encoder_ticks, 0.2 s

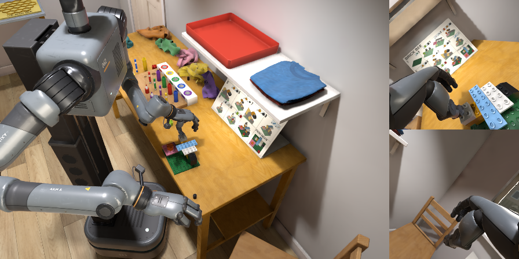R joints -50 53 32 129 -139 25 -153, 419 -412 297, 47 -6 -88, 87 -15 47, 44, tips 17 16 124, 26 77 125, 6 77 125, -13 40 67. L joints -11 25 -58 116 -40 -87 88, 367 99 120, 10 5 -99, -87 -47 -11, 44, tips 17 -16 124, 26 -77 125, 6 -77 125, -13 -40 67. Torso joints 771. Base. Camera 465 -776 1045, -5 69 -72, 100 8 1
1476,2649,2408,3519,461,2331,302,44,17,16,124,26,77,125,6,77,125,-13,40,67,1927,2329,1385,3364,1597,1059,3053,44,17,-16,124,26,-77,125,6,-77,125,-13,-40,67,771,0,0,2048

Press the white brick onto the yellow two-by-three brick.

1476,2649,2408,3519,461,2331,302,45,17,16,124,27,77,125,6,77,125,-13,41,66,1927,2330,1386,3365,1598,1060,3053,45,17,-16,124,27,-76,125,6,-77,125,-13,-40,67,771,0,0,2048
